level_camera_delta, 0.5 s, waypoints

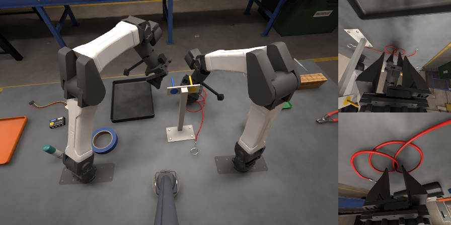R 120 612 481, -29 95 12, -33 2 -94, 36. L -46 509 490, 51 85 -13, 19 4 98, 50. Camera 632, 0 84 55, 100 0 0

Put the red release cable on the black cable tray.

R525443490500504500519 L520491503502498497500
